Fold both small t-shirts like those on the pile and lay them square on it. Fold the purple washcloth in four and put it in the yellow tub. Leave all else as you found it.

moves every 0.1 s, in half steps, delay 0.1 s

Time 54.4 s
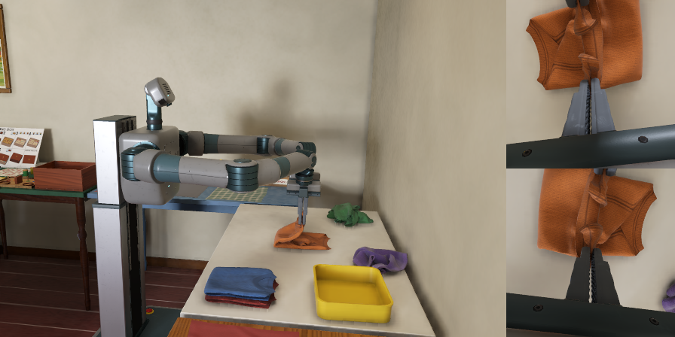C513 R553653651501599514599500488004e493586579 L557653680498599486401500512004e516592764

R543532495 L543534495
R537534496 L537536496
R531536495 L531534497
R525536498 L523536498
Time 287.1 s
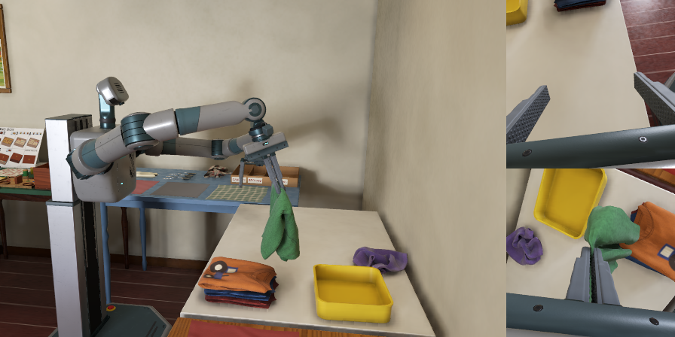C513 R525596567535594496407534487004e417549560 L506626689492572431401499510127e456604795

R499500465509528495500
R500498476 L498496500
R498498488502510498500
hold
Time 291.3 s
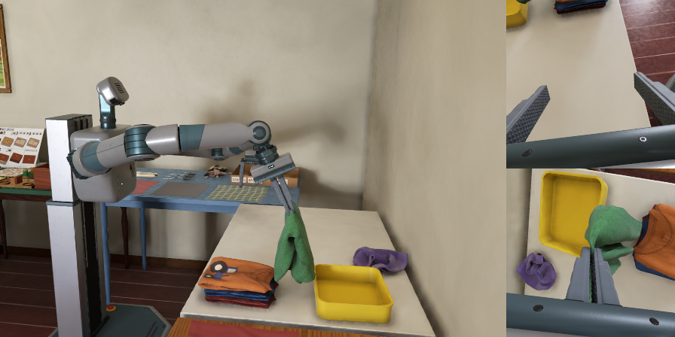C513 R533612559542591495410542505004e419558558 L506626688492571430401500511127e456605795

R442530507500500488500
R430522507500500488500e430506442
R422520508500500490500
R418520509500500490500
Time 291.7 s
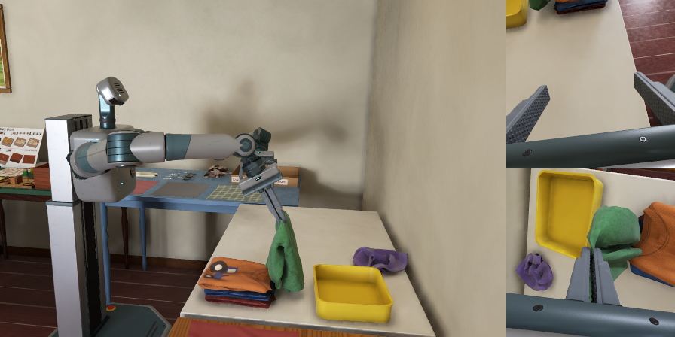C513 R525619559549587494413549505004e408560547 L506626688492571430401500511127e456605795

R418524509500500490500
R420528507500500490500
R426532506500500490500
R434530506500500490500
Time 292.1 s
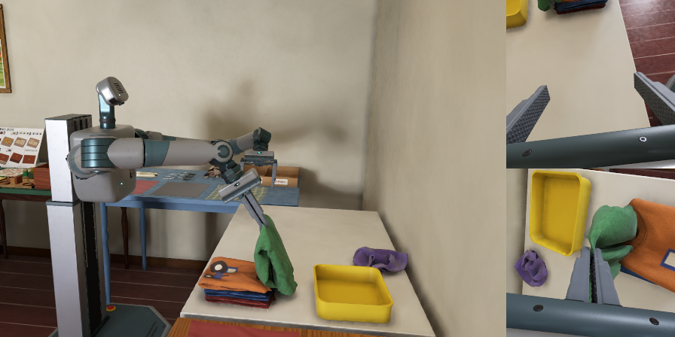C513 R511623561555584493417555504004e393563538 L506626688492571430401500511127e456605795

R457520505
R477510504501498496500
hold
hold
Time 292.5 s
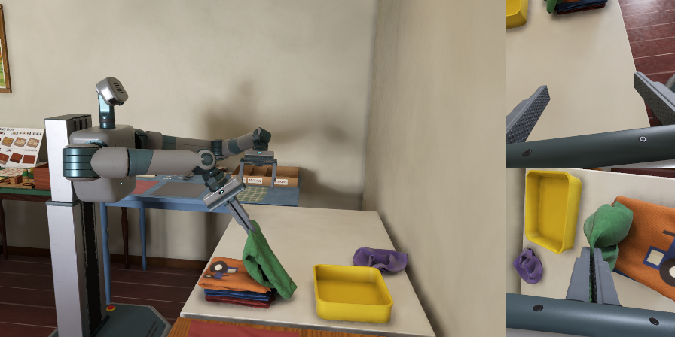C513 R503628561559581493419559504004e385567533 L505626688492571430401500511127e456605795

hold
R498496502
hold
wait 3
R479506503499500496500
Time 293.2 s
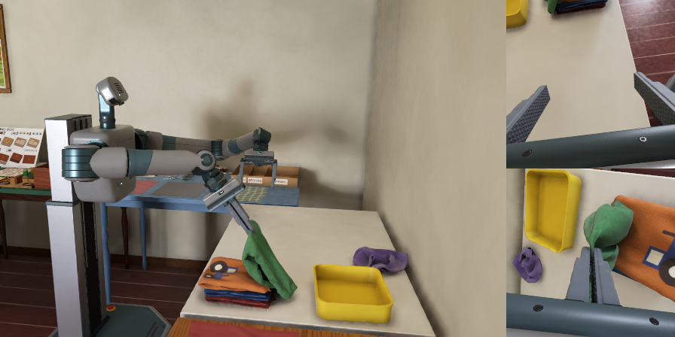C513 R503628561559581494419559504004e384568533 L506626688492571430401500511127e456605795

R461516504499500492500e466514484
R442528505500500490500
R439532504500500488500
R439538504500500490500
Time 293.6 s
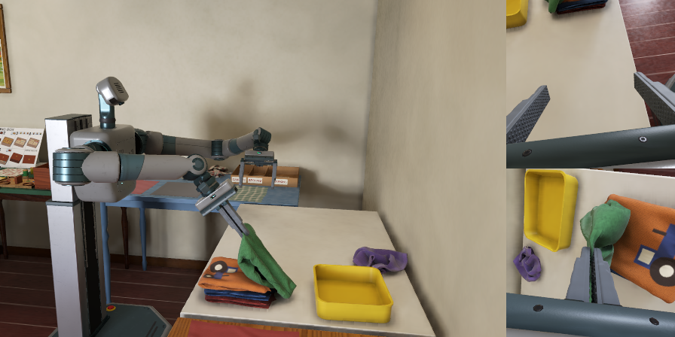C513 R497631561562578493422562503004e379570530 L506626688492571430401500511127e456605795

R441542505498500489500
R442544505500500490500
R444546505498500488500
R446548506500500488500
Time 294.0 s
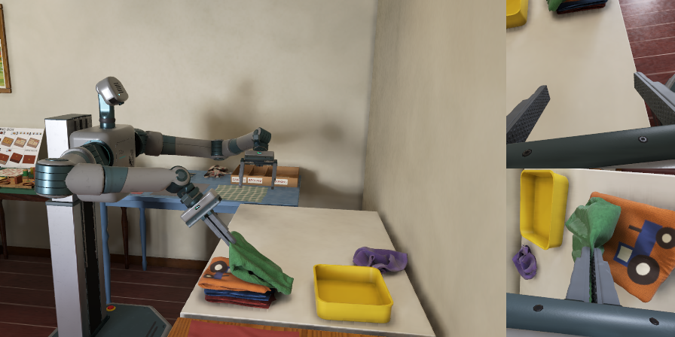C513 R487639562567574493426567503004e369577526 L506626688492571430401500511127e456605795

R450550506500500488500
R455548505500500490500
R459544506498500488500
R463536504498500488500
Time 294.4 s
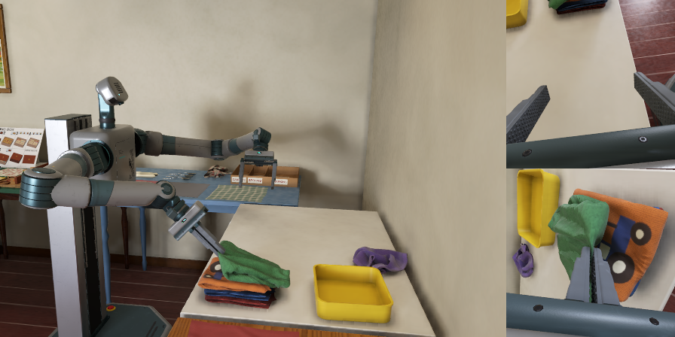C513 R479648562572569492431572503004e360584524 L506626688492571430401500511127e456605795

R467530505498500488500
R471524503
R477520504
R486510502
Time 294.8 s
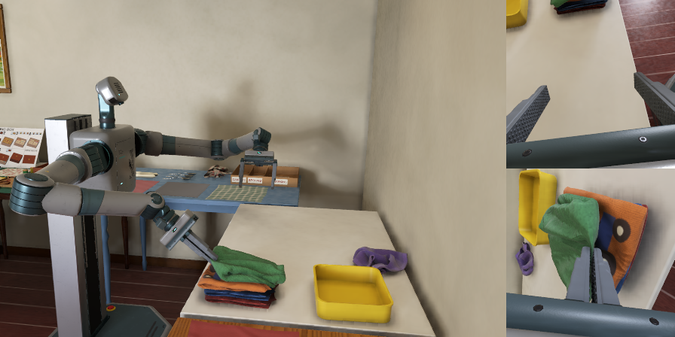C513 R473653563576564491436577502004e353588524 L506626688492571430401500511127e456605795

hold
hold
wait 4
R500498502
hold
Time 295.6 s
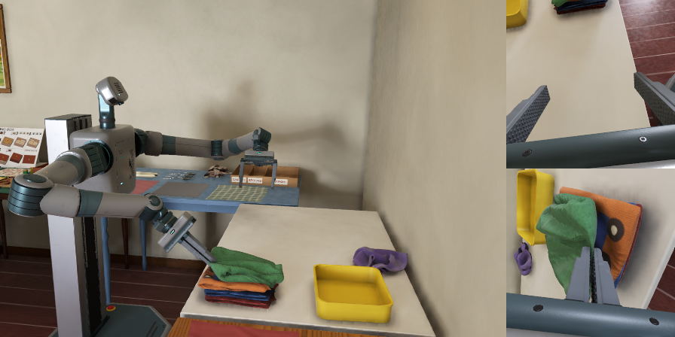C513 R472655563576564491436576502004e352589523 L506626688492571430401500511127e456605795

hold
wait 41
R492500501
R486502502
R482504501
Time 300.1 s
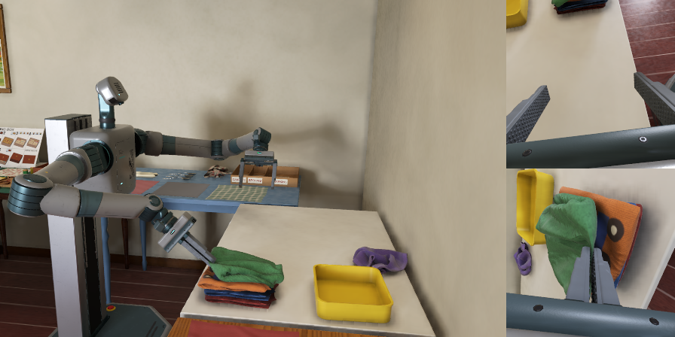C513 R472655563576564491436576502004e352589523 L506626688492571430401500511127e456605795

R482504501
R486504502
R489504502
hold
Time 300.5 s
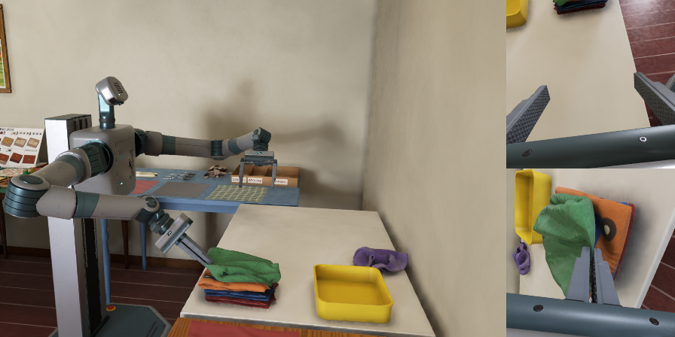C513 R469656563576564491436576502004e350590523 L506626688492571430401500511127e456605795

hold
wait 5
R502492500500500500516
R504486501500500500532
R506482501
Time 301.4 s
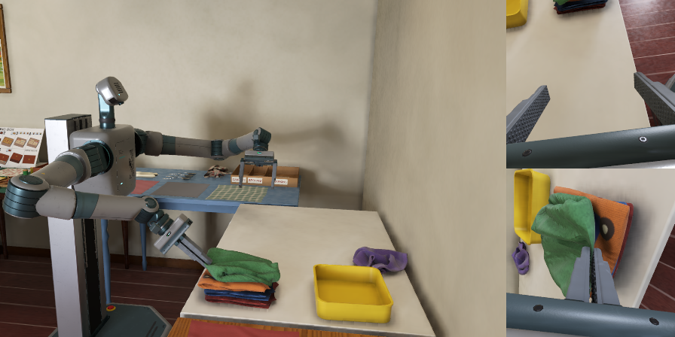C513 R469656563576564492435576502006e349590523 L506626688492571430401500511127e456605795

R506482501500500500511
R504486501
R500488502500500500504
R485486504
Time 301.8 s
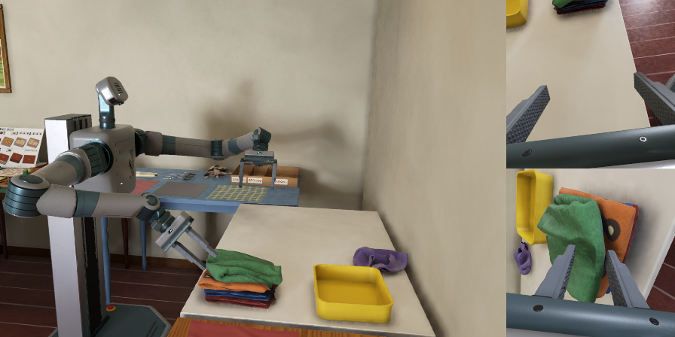C513 R470654563576565492435576502046e350589523 L506626688492571430401500511127e456605795

R471482505499500504505
R459472506499500506500
R455462505500498510505
R465458505498494512500
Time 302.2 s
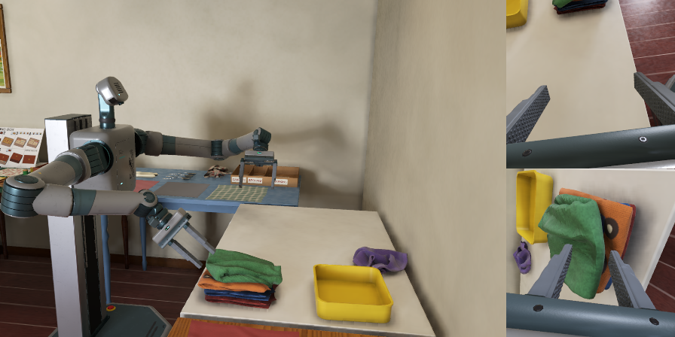C513 R467651563575566492434575502055e346590523 L506626688492571430401500511127e456605795

R479456507494488513507
R493456507492482515500
R503454505489478518507
R514450504487474520500
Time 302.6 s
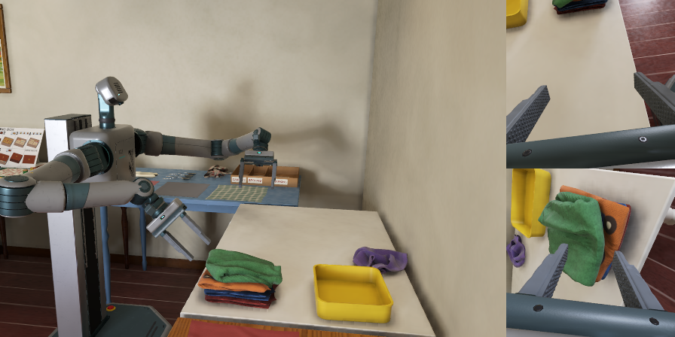C513 R462644564570571494429570496067e343589523 L506626688492571430401500511127e456605795

R521448505487472520509
R530448505486472522500
R536450504486470522508
R542452503484470522500
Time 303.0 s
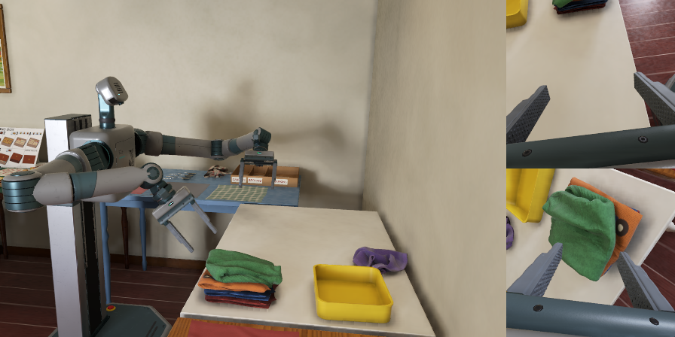C513 R466636564561579499422560480083e350585523 L506626688492571430401500511127e456605795

R546454501484468524509e587446514
R548456502484468524500
R550458502484468524508
R548460502484470524500
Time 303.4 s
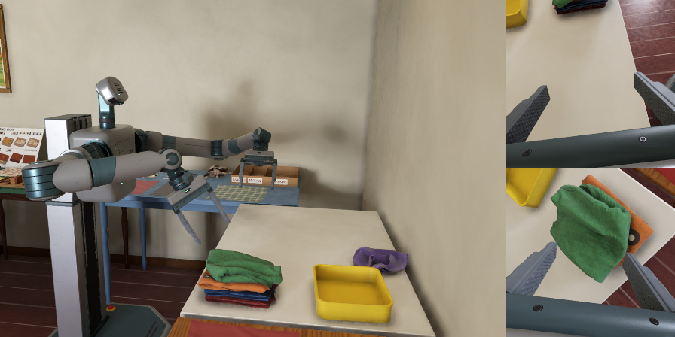C513 R474629564549587502421546460100e364577525 L506626688492571430401500511127e456605795

R549462500484470522508
R549464500484472522500
R547466497485472520507
R545468499487474520500
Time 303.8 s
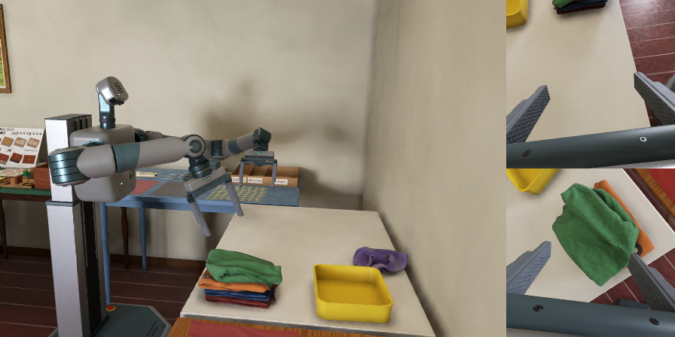C513 R482622564536593502424530442116e379569530 L506626688492571430401500511127e456605795

R541470498487476518505e578460545
R536474500489478517500
R533476499490480513500
R520482499493486509500
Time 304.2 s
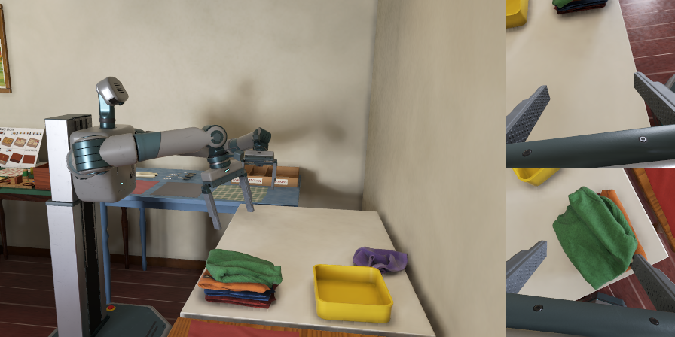C513 R490618563524597500431517429128e392562538 L506626688492571430401500511127e456605795

hold
hold
hold
hold
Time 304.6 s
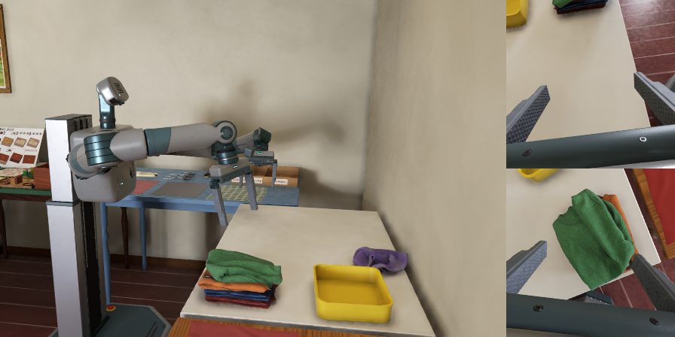C513 R493616563520598498435512425128e397560541 L506626688492571430401500511127e456605795

L497498504
B500499500
R497498506 L497498506 B501498500
R495498505 L495498505
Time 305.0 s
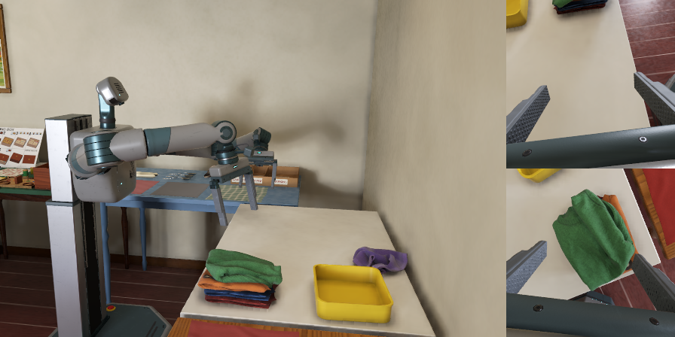C513 R493616563521598498435512425128e397560541 L506626688492571430401500511127e455605795

R495498507 L495498507 B502498500
R494496509 L494498509 B502497500
R494496513 L494498513 B502496500
R494498511 L494498511 B502495500
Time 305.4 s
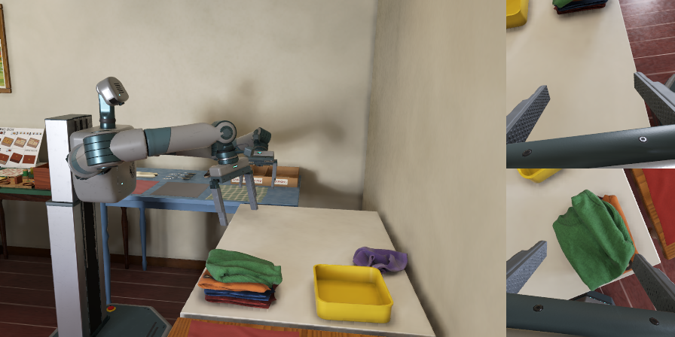C513 R493616563521598498435512425128e398560539 L506626688492571430401500511127e456605795

R492498513 L492498513e496494510 B503495500
R492496515 L492498513 B503495500
R494498515 L494498515 B503494500
R493498519 L491498519 B503493500
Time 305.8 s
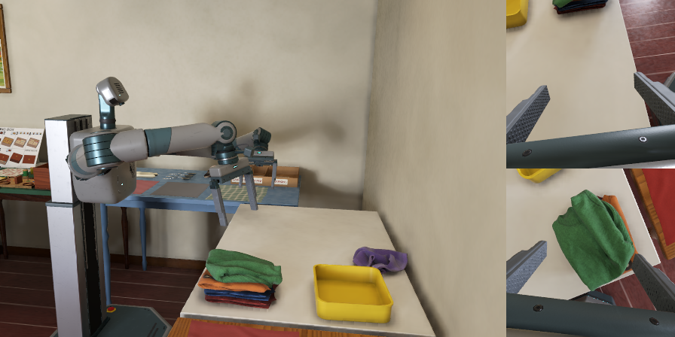C513 R493616563521598498435512425128e398559537 L506626688492571430401500511127e455604795

R491498519 L491498519 B504493500
R489498520 L491498519 B504493500
R488496522 L491498521 B505492500
R488498522 L490498523 B505491500
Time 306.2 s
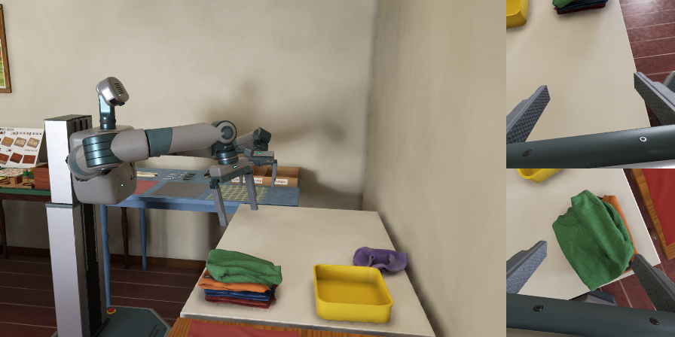C513 R493616563521598498435512425128e399559534 L506626688492571430401500511127e455605794

R488498522 L488498524 B505491500
R488500524 L488498524 B505490500
R488498526 L486498526 B506490500
R487498528 L486498526 B506489500
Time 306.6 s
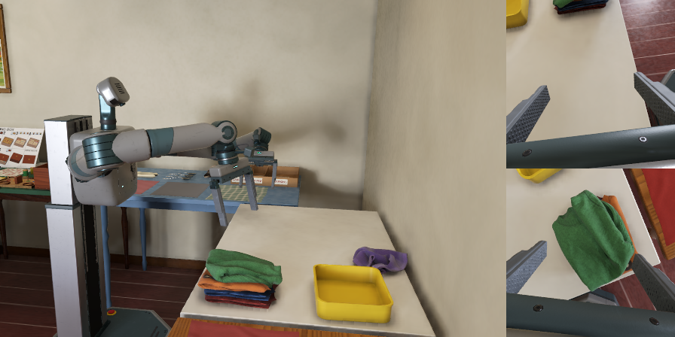C513 R493616562521598498435512425128e401559531 L506626688492571430401500511127e455605794

R487498528 L487500528 B506489500
R487498530 L487498530 B506489500
R485496530 L485498530 B506489499
R485498532 L485498532 B507488499
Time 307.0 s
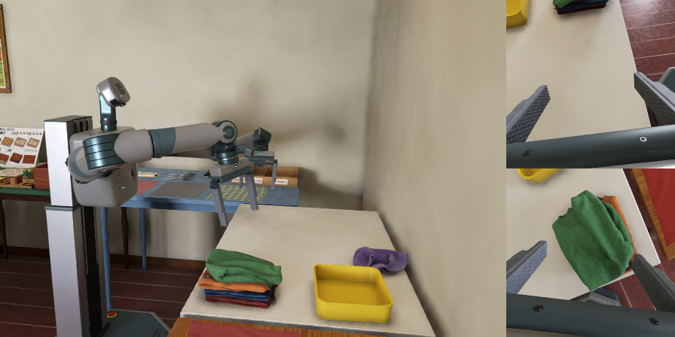C513 R493616562521598498435512425128e403559526 L506626688492571430401500511127e454605793

R485496532e507490507 L485498532 B507487500
R485498532 L485498532 B507487500
R484498534 L484498534 B507487500
R482498536 L482498536 B508486500
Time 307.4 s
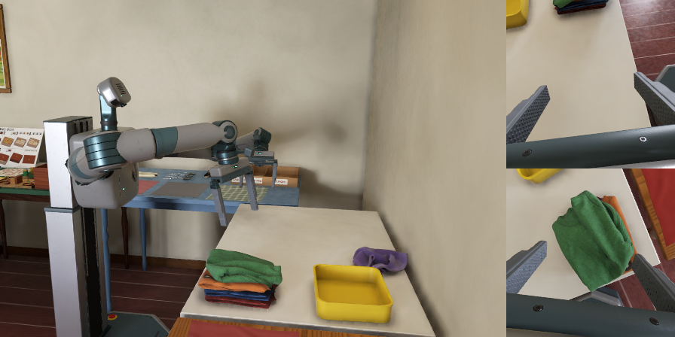C513 R493616562521598498435512425128e405557521 L506626688492571430401500511127e454606792

R484498536 L484498536 B508486500
R484498536 L484500536 B508486500
R484498536 L484498536 B508485500
R482496538 L482498538 B508485500
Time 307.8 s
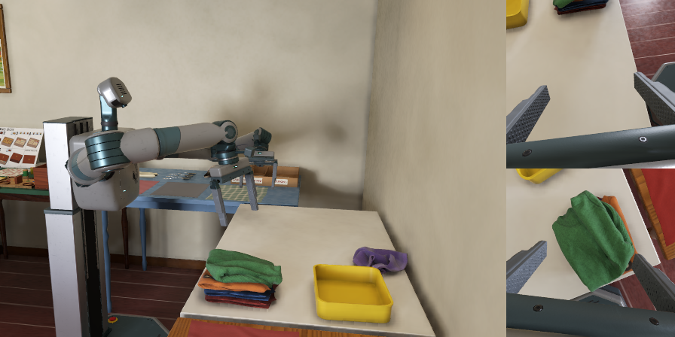C513 R493616562521598498435512425128e409556516 L506626688492571430401500511127e453606791

R482498538 L482498538 B508485500
R482498538 L482498538 B508485500
R481498542 L482498540 B509484500
R482498540 L482498540e476494526 B509484500
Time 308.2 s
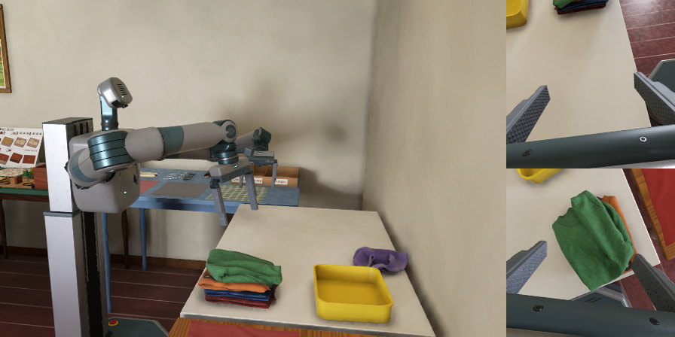C513 R493616562521598498435512425128e413555511 L506626688492571430401500511127e451606789

R482500540 L482498540e476492526 B509484500
R482500540 L482498540 B509484500
R481498542e516486517 L482498540 B509484500
R482498540e514484516 L482498540 B509484500
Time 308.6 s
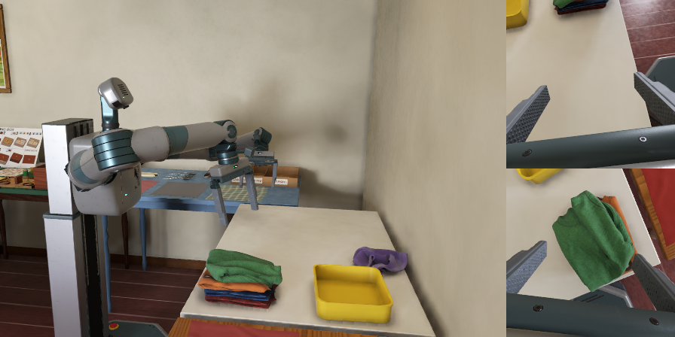C513 R493616562521598498435512425128e417554505 L506626688492571430401500511127e449605787

R482498540 L481498542 B509484500
R481498542 L481498542 B509483500
R481498542 L481498542 B509483500
R481498542 L482500540 B509483500
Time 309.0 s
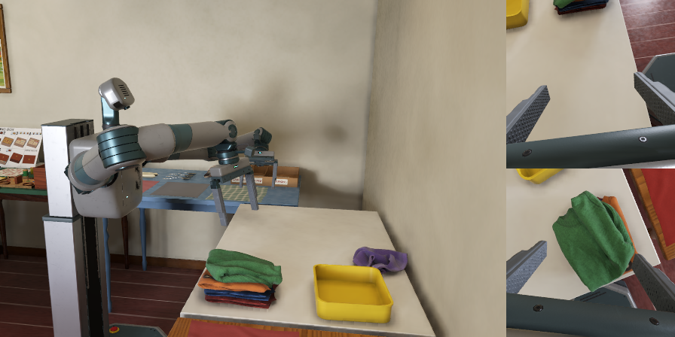C513 R494616562521598497435512425128e422551501 L506626688492571430401500511127e447604785

R480498539 L480498539 B509484499
R479498541 L479498541 B509484499
R481498542 L481498542 B509484500
R481498542 L481498542 B509483500
